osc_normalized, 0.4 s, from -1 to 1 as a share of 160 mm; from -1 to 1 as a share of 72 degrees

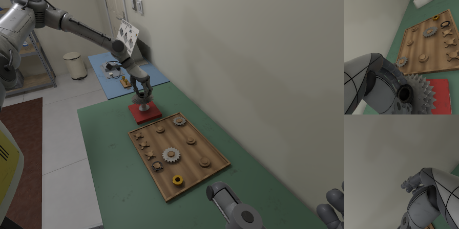R 535 -232 508, 14 99 -3, 94 -14 -31, 104, tips 9 -10 133, 25 112 135, 7 113 135, -11 113 131. L 463 541 127, 2 -1 -100, -74 67 -2, 37, tips 14 -23 134, 26 -76 135, 7 -76 135, -11 -44 67. Base. Camera 428 -276 654, 17 75 -64, 97 -25 -3

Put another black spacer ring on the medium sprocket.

[0.000, 0.000, 0.000, 0.000, 0.000, 0.000, -1.00, 0.000, 0.000, 0.000, 0.000, 0.000, 0.000, 0.000, 0.000, 0.000, 0.000, 0.000, 0.000, 0.000, 0.000, 0.000, 0.000, 0.000, 0.000, 0.22, -0.006, 0.019, 0.000, 0.000, -0.013, 0.000, 0.000, -0.022, 0.002, 0.000, 0.000, 0.000, 0.000, 0.000, 0.000]
